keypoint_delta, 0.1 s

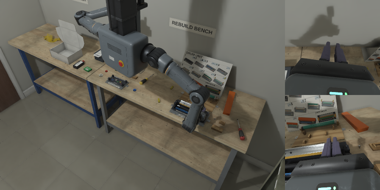R 449 1256 1207, 53 28 80, 83 0 -55, 8. L -72 893 1924, 53 64 56, 73 0 -69, 18. Base. Camera 1316, -1 67 74, 100 2 0

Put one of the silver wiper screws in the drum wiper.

R500501499504500497497500502 L500500500 B500500500
